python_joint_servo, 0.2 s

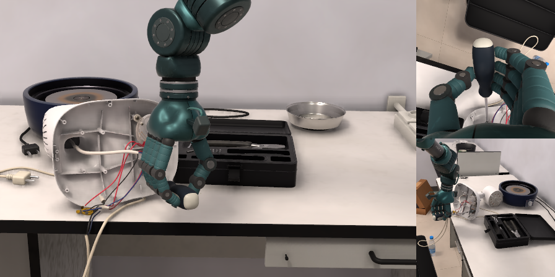R joints -46 41 97 -10 48 -60, 383 440 91, -16 -1 -99, -39 92 6, 24, tips 0 -24 145, 35 18 146, 12 19 146, -12 18 146, -35 16 146. Camera -571 403 510, 94 -1 -33, 0 -100 2
arm.servo_j([-0.808, 0.715, 1.690, -0.168, 0.845, -1.049])
arm.gripper.move(0.024)
arm.move_thumb(0.000, -0.024, 0.145)
arm.move_index(0.035, 0.018, 0.146)
arm.move_middle(0.012, 0.019, 0.146)
arm.move_ring(-0.012, 0.018, 0.146)
arm.move_little(-0.035, 0.016, 0.146)

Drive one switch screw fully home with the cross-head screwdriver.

arm.servo_j([-0.899, 0.746, 1.625, 0.038, 0.949, -1.120])
arm.gripper.move(0.009)
arm.move_thumb(0.000, 0.004, 0.133)
arm.move_index(0.035, 0.006, 0.142)
arm.move_middle(0.012, 0.005, 0.140)
arm.move_ring(-0.012, 0.008, 0.142)
arm.move_little(-0.035, 0.007, 0.143)
